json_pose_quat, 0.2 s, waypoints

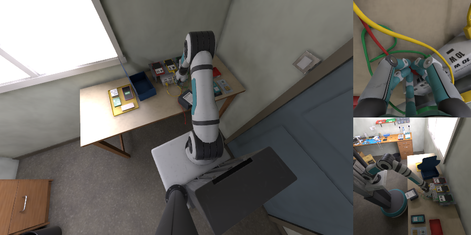R 682 -221 880, 31 -8 -95, 92 -24 32, 17, tips 0 -19 145, 10 -6 142, 13 7 143, -15 9 144, -10 -4 142. Base. Camera -2 157 1666, 42 -21 -89, -44 -90 0
{"arm": {"position": [0.682, -0.221, 0.880], "rotation": [0.126, 0.782, 0.602, 0.099], "gripper": 0.017, "thumb": [0.000, -0.019, 0.145], "index": [0.010, -0.006, 0.142], "middle": [0.013, 0.007, 0.143], "ring": [-0.015, 0.009, 0.144], "little": [-0.010, -0.004, 0.142]}, "base": [0.000, 0.000, 0.000]}

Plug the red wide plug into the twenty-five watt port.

{"arm": {"position": [0.691, -0.221, 0.882], "rotation": [0.130, 0.782, 0.602, 0.100], "gripper": 0.002, "thumb": [0.000, -0.016, 0.144], "index": [0.011, -0.004, 0.143], "middle": [0.007, 0.009, 0.143], "ring": [-0.007, 0.010, 0.143], "little": [-0.012, -0.003, 0.143]}}
